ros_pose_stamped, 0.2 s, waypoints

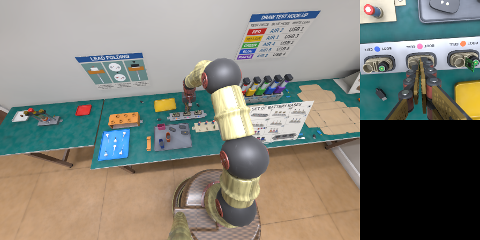R 642 139 78, 0 0 -100, -11 99 0, 0. Base. Camera 46 194 930, 51 0 -86, 1 -100 0
pose: {position: {x: 0.6421, y: 0.1388, z: 0.0783}, orientation: {x: 0.054, y: -0.999, z: 0.001, w: 0.000}}
gripper: {position: 0.0004}
base: {forward: 0.0000, left: 0.0000, turn_left: 0.000}

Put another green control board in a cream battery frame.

pose: {position: {x: 0.6421, y: 0.1387, z: 0.0766}, orientation: {x: 0.054, y: -0.999, z: 0.001, w: 0.000}}
gripper: {position: 0.0154}
base: {forward: 0.0002, left: 0.0002, turn_left: 0.000}
